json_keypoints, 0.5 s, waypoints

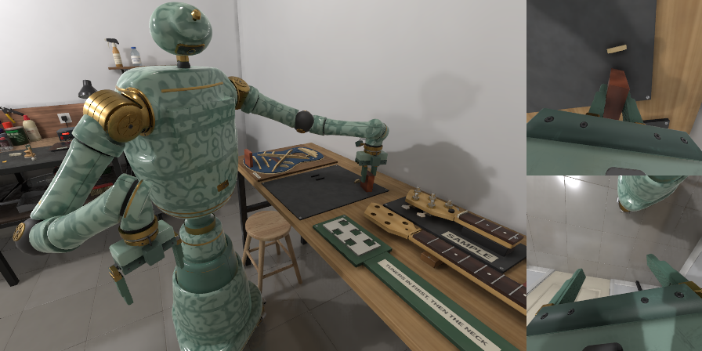R 242 -361 86, -1 1 -100, 18 98 1, 110. L 563 441 48, -1 -1 -100, 83 56 -1, 25. Base. Camera 657 -570 511, -47 78 -42, 86 50 -4
{"right": {"points": [242.5, -361.6, 205.7, 230.2, -424.8, 85.3, 253.3, -296.8, 86.1]}, "left": {"points": [563.9, 441.8, 167.7, 582.0, 453.6, 47.5, 544.3, 428.2, 47.9]}, "base": [0.0, 0.0, 0.000]}

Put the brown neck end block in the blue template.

{"right": {"points": [242.4, -361.8, 205.6, 230.1, -425.0, 85.2, 253.2, -297.0, 86.0]}, "left": {"points": [547.3, 456.0, 206.1, 555.8, 461.7, 86.2, 539.4, 450.3, 86.1]}}
